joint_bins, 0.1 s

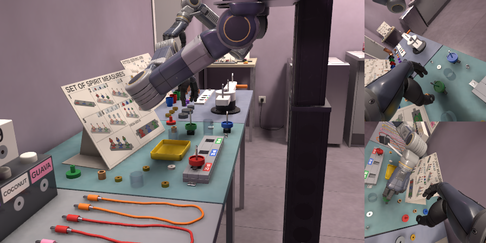R joints 73 72 -52 106 102 -99 -27, 393 -271 313, 0 1 -100, 50 87 0, 54, tips 15 12 124, 24 81 126, 6 81 126, -10 41 66, -22 39 60. L joints 2 59 -74 92 73 -71 -24, 316 -156 144, 0 1 -100, 26 96 0, 60, tips 15 -10 124, 24 -84 125, 6 -84 125, -10 -40 66, -21 -39 59. Torso joints 655. Base. Camera -16 1117 447, 26 -92 -28, -96 -26 -4

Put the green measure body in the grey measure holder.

128 128 128 128 128 128 128 145 128 128 128 128 128 128 128 128 128 128 128 128 128 128 128 125 128 128 124 129 129 124 159 128 128 128 128 128 128 128 128 128 128 128 128 128 128 128 128 128 128 128
